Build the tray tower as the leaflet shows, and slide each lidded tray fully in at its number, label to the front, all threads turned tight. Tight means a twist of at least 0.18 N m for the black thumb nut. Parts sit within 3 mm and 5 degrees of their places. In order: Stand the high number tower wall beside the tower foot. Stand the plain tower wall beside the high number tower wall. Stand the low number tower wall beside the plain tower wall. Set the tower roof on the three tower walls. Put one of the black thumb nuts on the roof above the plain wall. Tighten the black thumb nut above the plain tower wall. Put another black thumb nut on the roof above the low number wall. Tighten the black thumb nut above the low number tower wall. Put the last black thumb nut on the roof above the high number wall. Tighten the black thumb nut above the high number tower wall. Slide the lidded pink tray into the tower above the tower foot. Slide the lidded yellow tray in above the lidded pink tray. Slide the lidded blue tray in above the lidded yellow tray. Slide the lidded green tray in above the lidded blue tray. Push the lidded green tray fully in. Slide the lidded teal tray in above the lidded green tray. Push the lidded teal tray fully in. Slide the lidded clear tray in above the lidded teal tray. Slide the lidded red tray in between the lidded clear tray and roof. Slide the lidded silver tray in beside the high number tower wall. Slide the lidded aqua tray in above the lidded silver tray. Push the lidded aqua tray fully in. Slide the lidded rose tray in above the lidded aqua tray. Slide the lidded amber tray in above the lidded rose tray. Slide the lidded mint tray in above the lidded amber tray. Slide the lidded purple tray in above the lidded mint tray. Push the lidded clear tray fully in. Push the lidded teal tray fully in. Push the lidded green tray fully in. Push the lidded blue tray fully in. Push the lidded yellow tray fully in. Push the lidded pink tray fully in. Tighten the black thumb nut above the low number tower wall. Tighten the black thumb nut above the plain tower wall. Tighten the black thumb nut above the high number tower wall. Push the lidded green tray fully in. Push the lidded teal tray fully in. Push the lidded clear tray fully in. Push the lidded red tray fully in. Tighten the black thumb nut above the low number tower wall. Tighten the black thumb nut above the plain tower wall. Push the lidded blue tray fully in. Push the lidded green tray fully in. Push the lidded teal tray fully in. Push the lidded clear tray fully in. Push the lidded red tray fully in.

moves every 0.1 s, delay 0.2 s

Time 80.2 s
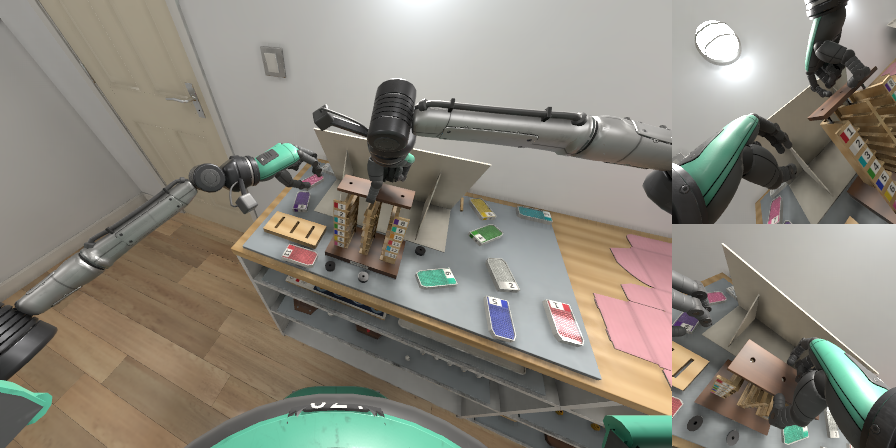C548 R519580345497600499538502592031t516517608i516579608m506545562r490543556l478542551e593530293 L482582363551577539440564453023t515472625i524434626m507435626r490460566l479461559e393574268 E500545

R500504500
R500504500
R500504500
R500504500
hold
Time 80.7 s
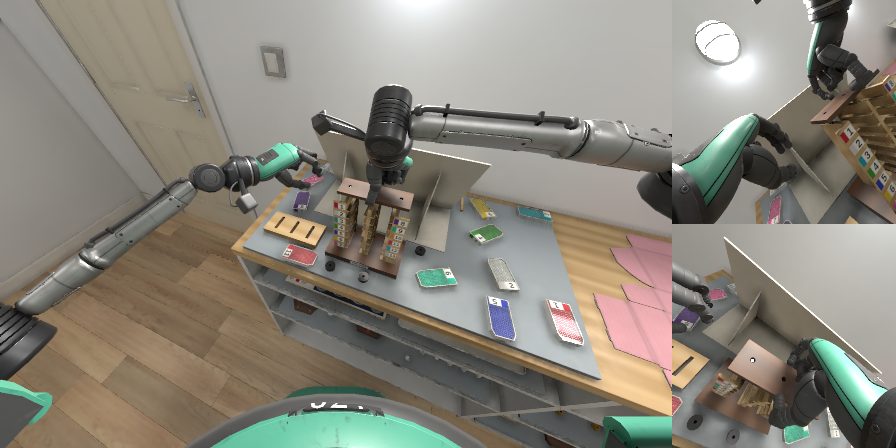C548 R519582345497600498538503592031t516517608i516579608m506545562r490543556l478542551e592531293 L482582363551577539440564453023t515472625i524434626m507435626r490460566l479461559e393574268 E500545

R500501499
hold
hold
R500502500
R500504500
R500505500
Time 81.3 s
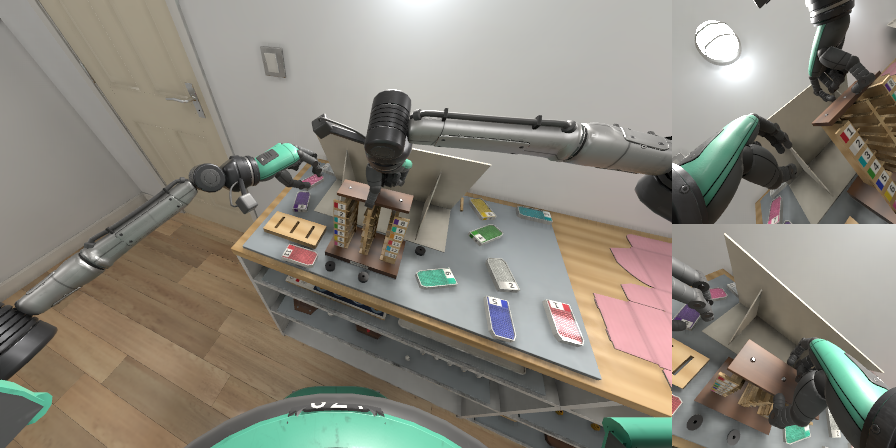C548 R519583345497600498538503592031t516517608i516579608m506545562r490543556l478542551e592531293 L482582363551577539440564453023t515472625i524434626m507435626r490460566l479461559e393574268 E500545

R500505500t500508498i501491498
Rt500503499i500497499
Rt500499500i500500501
Ri500502502
Rt500498501i500503504
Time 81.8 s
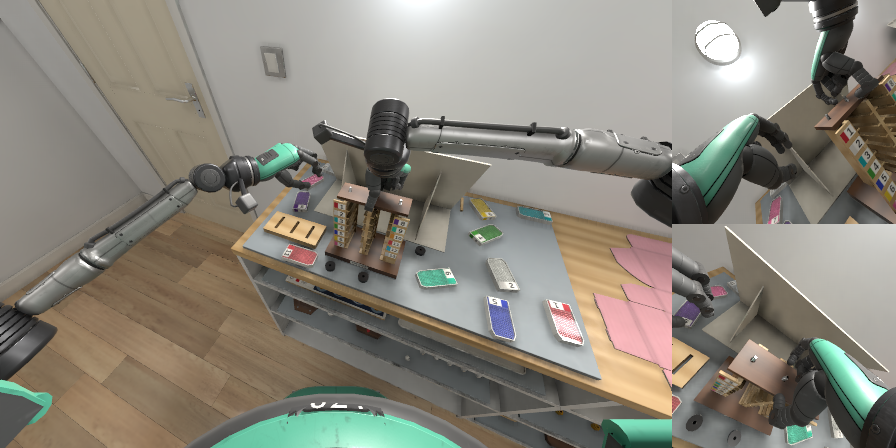C548 R519585345497600498538503592031t516516608i516579608m506545562r490543556l478542551e592532294 L482582363551577539440564453023t515472625i524434626m507435626r490460566l479461559e393574268 E500545

Rt499497503i499503505
Rt499494507i500505508m500499502r500499502l500499501
Rt499494507i499502504m500498507r500498504l500498504
Rm500498507r500499503l501497504
Rm500499507r500499506l501499505
R501501500t500499502i500502502m500500505
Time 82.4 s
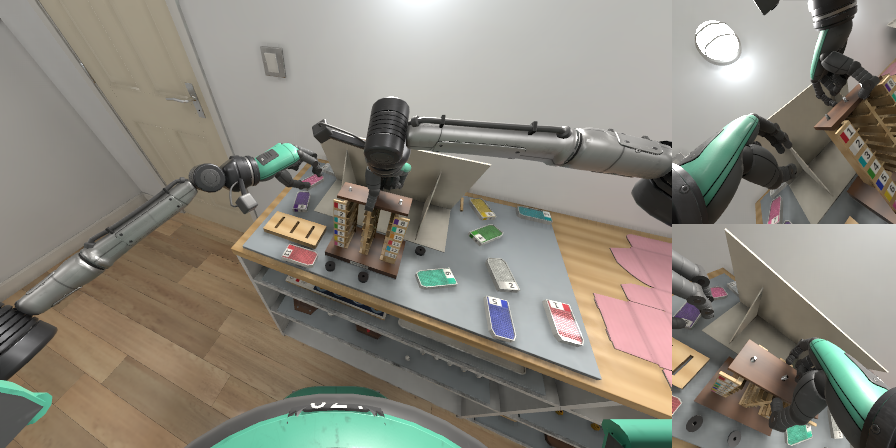C548 R519584346497600499538502592039t515510614i515584616m506544565r490542558l478541552e592532294 L482582363551577539440564453023t515472625i524434626m507435626r490460566l479461559e393574268 E500545

R501499500t500500501m500500504l500500502
R500498499i500503503r500500502l500500502
R500495499r500500502
R500491500i500502501l500500502
R500487500i500500499
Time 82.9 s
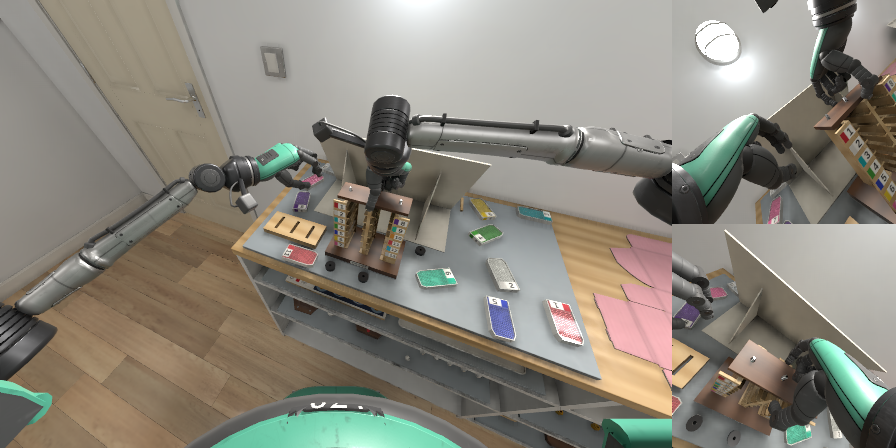C548 R519584345497600499538502592040t515508617i515585618m506543573r490541564l479539557e592532294 L482582363551577539440564453023t515472625i524434626m507435626r490460566l479461559e393574268 E500545

R500483500i500499499r500499501
R500480500e500488499
R500481500m500501501
R500488499
hold
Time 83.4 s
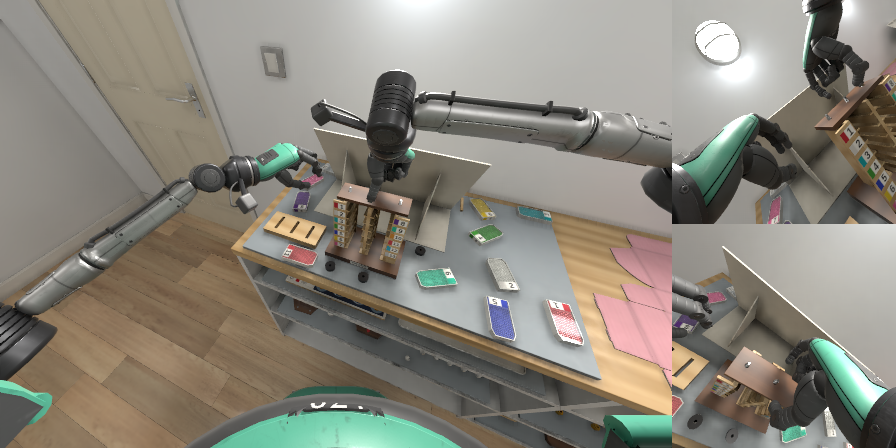C548 R519577345497600498538503592041t515509617i515586618m506543574r490540566l478539559e592529293 L482582363551577539440564453023t515472625i524434626m507435626r490460566l479461559e393574268 E500545

hold
hold
R505498500501498500500 L498499494500502501500m500499500
R512496499502494500500 L495499487499504503500t500502500i500499500m500498500
R522492498504489499500 L492500476499507506500i500498500
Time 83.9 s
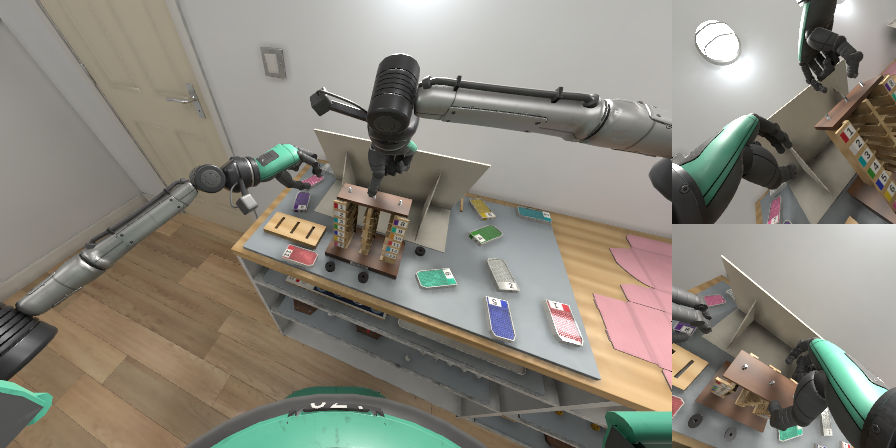C548 R520574345497600499537502593041t515509617i515586618m506544575r490540566l478539559e593527292 L482583362551577539439564453023t515472625i524434626m507434626r490460566l479461559e393573267 E500545

R531489497505485498500 L492502466498511508500
R540486497507481498500 L496507458498514510500t500504500i500496500m500497500
R545484496508478499500 L501512454498516511500t500501500i500499500m500499500
R547484496508477499500 L510517454498516512500t500505500i500495500m500495500
R546485497508478500500 L517521456499516512500t500501500i500499500m500499500
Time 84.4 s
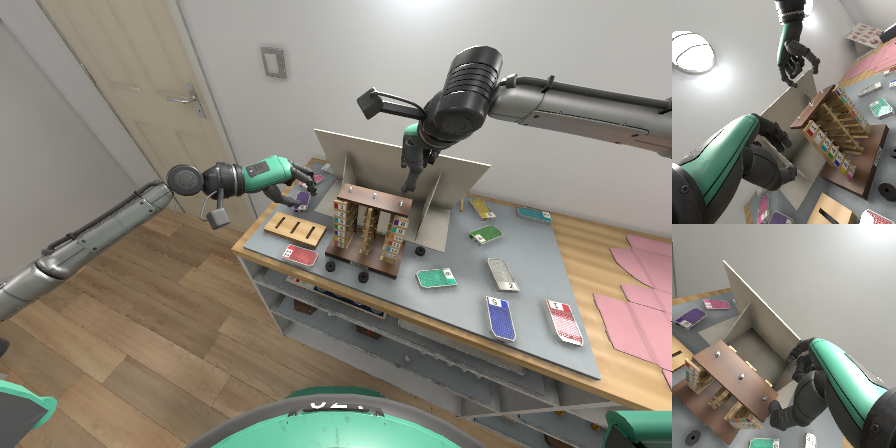C548 R535569345499600507512493599041t515509617i515586618m506544575r490540566l478539559e607528281 L479585346546584529424554464029t515475625i524431626m507431626r490460566l479461559e387570262 E500545

R543486497507479500500 L523525459500517512500t500505500i500495500m500495500
R540487498507481500500 L526527462500517512500t500501500i500500499m500499500
R536488498506483501500 L528527464501516512500t500504500i500496500m500496500
R533489498506484502500 L530527466502516512500i500498500
R531489498506485502500 L532528470503516512500
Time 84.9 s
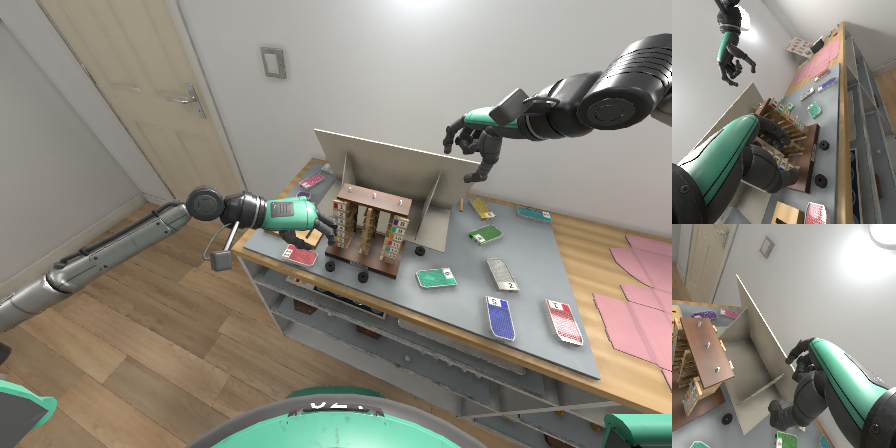C548 R557561344494598519474480595041t515509617i515586618m506544575r490540566l478539559e624532252 L489598323533593516407534490037t515479625i524428626m507427626r490460566l479461559e387570262 E500545

R530489499505486501500 L534528475503516511500e527513523
R530490499504486501500 L534526488504516511500
R529491499504486502500 L533524503505515511500
R526492499504487502500 L528518517505514510500
R521493499504489502500 L522512524505512508500
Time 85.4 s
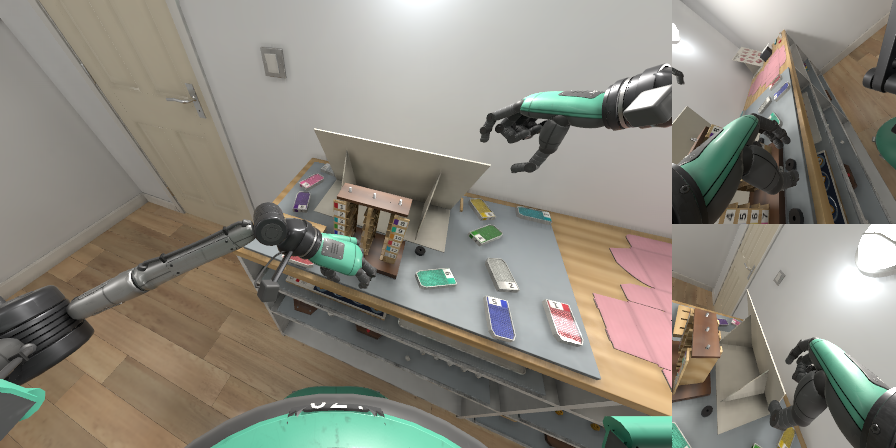C548 R574555343485596525451471582041t515509617i515586618m506544575r490540566l478539559e627533237 L507613312516598515403513520041t515481625i524425626m507425626r490460566l479461559e400577273 E500545

R515495499502492501500 L514506522504509505500
R509496499501495501500 L508502516502506503500
R503497499501497500500 L503500508
hold
R499500499500500500500 L499499500501500500500
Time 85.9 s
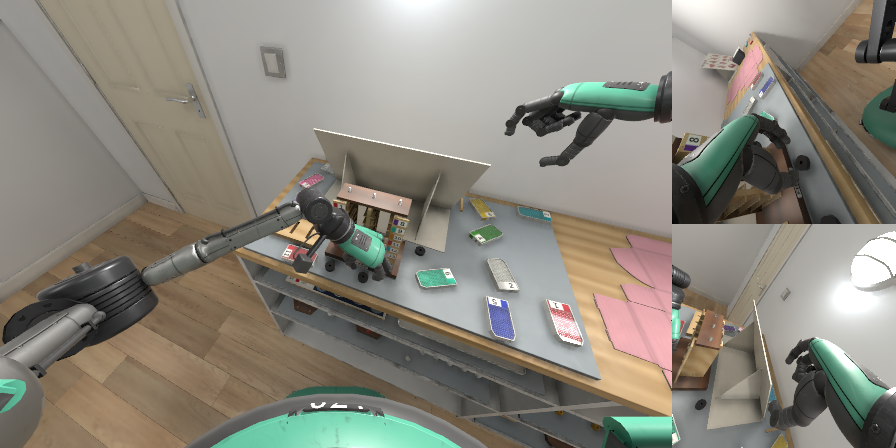C548 R582552343478594526440466572041t515509617i515586618m506544575r490540566l478539559e627533234 L515618321508598518407500538042t515481625i524425626m507425626r490460566l479461559e417577285 E500545

hold
R500500500 L500500500
L500504500
L500508501
L499514503
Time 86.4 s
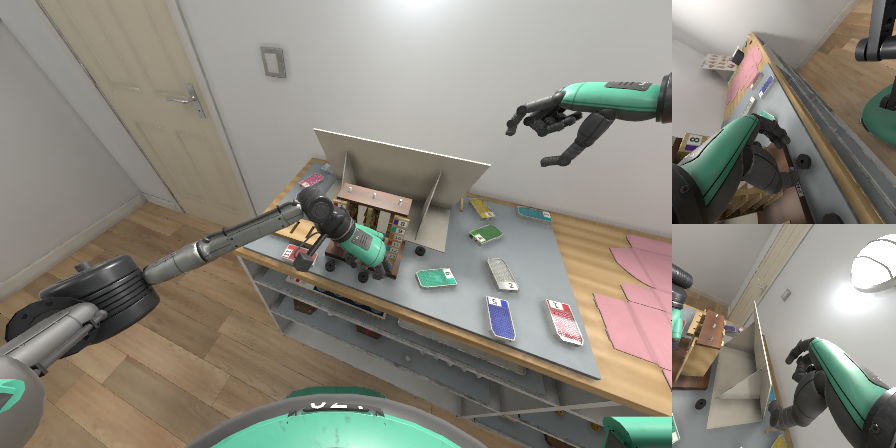C548 R582552343478594526439466572041t515509617i515586618m506544575r490540566l478539559e627533234 L515618322508598519407500538042t515481625i524425626m507425626r490460566l479461559e417577286 E500545

L499518504
L499518502
L500516501t500495500i500504500m500504500
L500511501t500493500i500507500m500506500
L500507500
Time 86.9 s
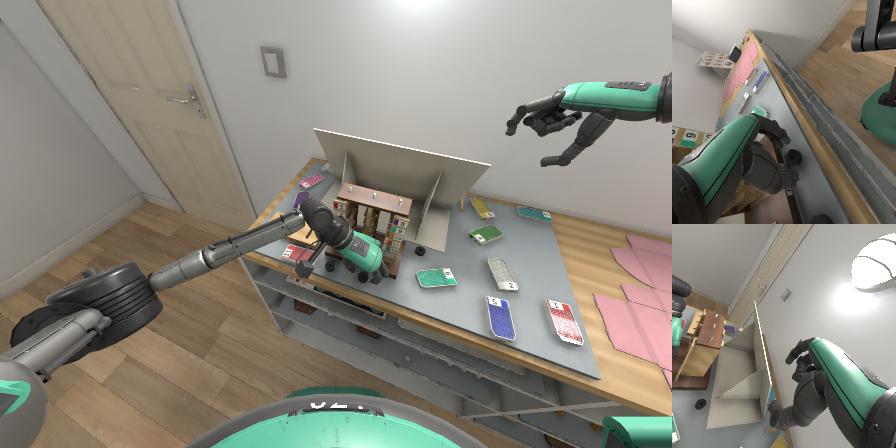C548 R582552343478594526439466572041t515509617i515586618m506544575r490540566l478539559e627533234 L515626323508598519407500538041t515481625i524425626m507425626r490460566l479461559e418579284 E500545

Lt500494500i500507500m500506500
Lt500495500i500507500m500506500
Lt500495500i500507500m500506500
Lt500495499i500507499m500506499
Lt500500499i500502499m500506499
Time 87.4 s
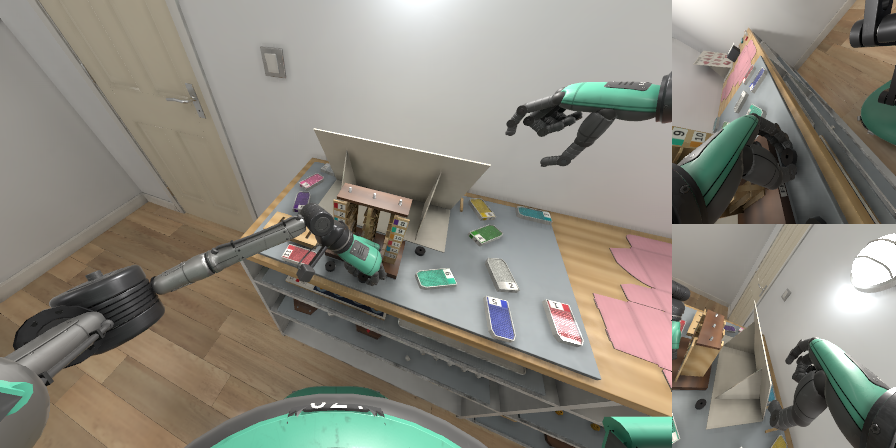C548 R582552343478594526439466572041t515509617i515586618m506544575r490540566l478539559e627533234 L515629323508598519407500538022t515472625i524436626m507435626r490460566l479461559e419580283 E500545

Lt501494499i499504499m499502499
Lt501488497i499505498m499502498r500500498l500500498
Lt501486497i499506499m499502499r500500497
L500498500t501489498m500503499l501500497
L500494500r500500497
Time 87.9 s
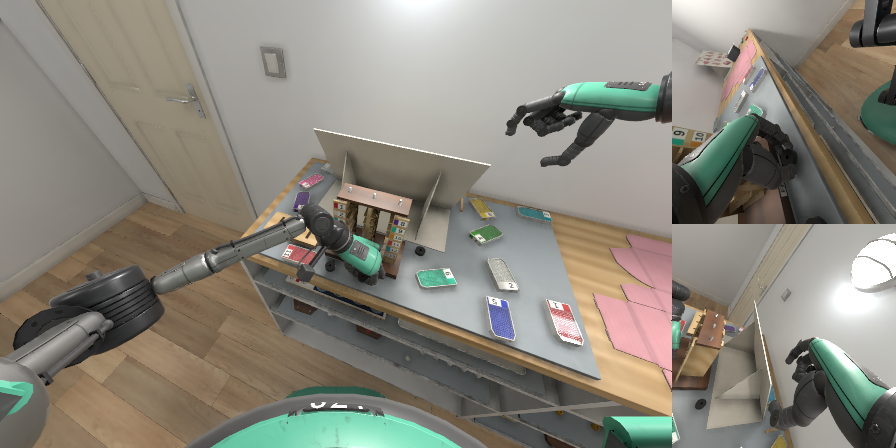C548 R582552343478594526439466572041t515509617i515586618m506544575r490540566l478539559e627533234 L515629323508598519407500538020t515472625i524437626m506437625r490460565l479461558e419580283 E500545

L500488500i499507498r500500497l501499498
L499484500t502490497m500504498l500500498
L500485500r500500497l500500498
L500488500l500500498
L500493500r500500497l500499498
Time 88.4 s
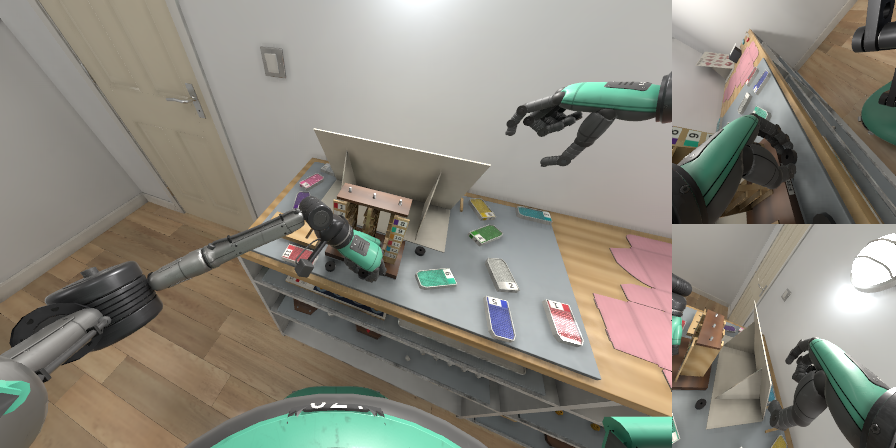C548 R582552343478594526439466572041t515509617i515586618m506544575r490540566l478539559e627533234 L515624323508598519407500538020t514472625i524437626m506437625r491460561l479460555e418579284 E500545

Li498507498m500504499l500499498
Lt502489498r499499498
Lt502488497l500499499
L500499499500499500500l500499499
L500495498500497500500t501488497r500499499
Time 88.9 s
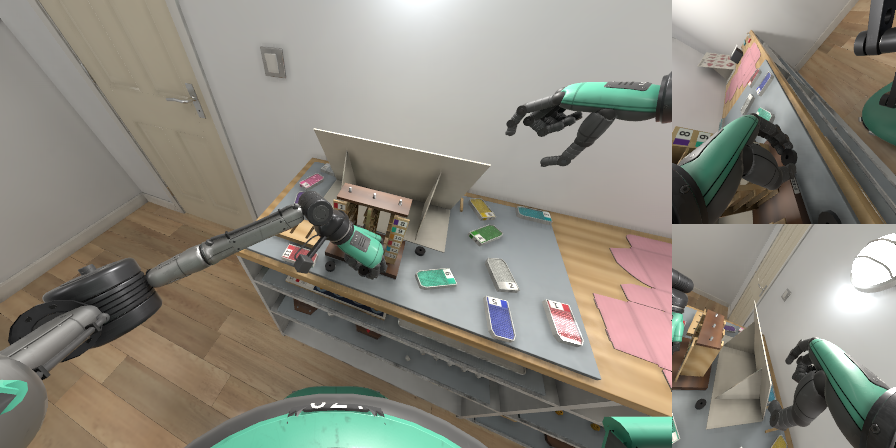C548 R582552343478594526439466572041t515509617i515586618m506544575r490540566l478539559e627533234 L515621323508598519407500538020t515472625i524437626m506437625r490459557l479459552e418578285 E500545

L499490496500494500500i499508497
L497481493500489500500r500498499
L496472490500483500500
L495463487500478500500t502487497m500505498
L494458485500475500500
